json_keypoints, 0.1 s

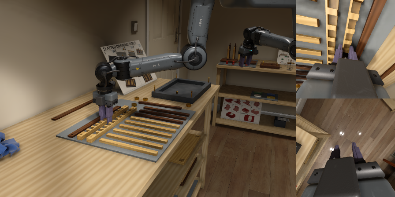R 408 -378 144, 29 -20 -94, -10 -98 18, 40. L 191 591 23, 0 0 -100, 76 64 0, 21. Base. Camera -811 862 469, 86 -40 -32, -42 -91 0
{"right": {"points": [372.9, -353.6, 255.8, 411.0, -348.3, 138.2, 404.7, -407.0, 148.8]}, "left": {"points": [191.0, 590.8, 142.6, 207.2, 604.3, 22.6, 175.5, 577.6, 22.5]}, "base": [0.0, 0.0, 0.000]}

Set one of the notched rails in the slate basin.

{"right": {"points": [372.9, -353.5, 255.8, 411.0, -348.2, 138.2, 404.7, -407.0, 148.9]}, "left": {"points": [191.1, 590.7, 147.6, 199.2, 597.5, 27.6, 183.6, 584.4, 27.5]}, "base": [0.1, 0.3, 0.000]}
